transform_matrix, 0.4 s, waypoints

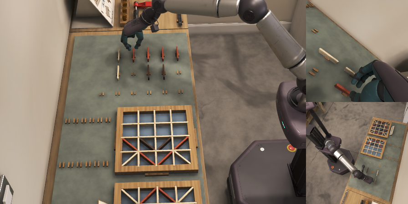R 721 -279 68, 3 0 -100, 100 -1 3, 13, tips 15 33 124, 24 61 125, 6 61 126, -10 40 66, -21 39 60. Base. Camera 658 1020 1254, -1 -64 -77, -100 3 -2
matrix: 0.005 1.000 0.030 0.721 1.000 -0.005 -0.004 -0.279 -0.004 0.030 -1.000 0.068; gripper: 0.013; thumb: 0.015 0.033 0.124; index: 0.024 0.061 0.125; middle: 0.006 0.061 0.126; ring: -0.010 0.040 0.066; little: -0.021 0.039 0.060
base: 0.000 0.000 0.000

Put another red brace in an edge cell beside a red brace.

matrix: 0.006 1.000 0.030 0.721 1.000 -0.006 -0.004 -0.277 -0.004 0.030 -1.000 0.068; gripper: 0.012; thumb: 0.015 0.034 0.124; middle: 0.006 0.060 0.125; little: -0.021 0.039 0.059
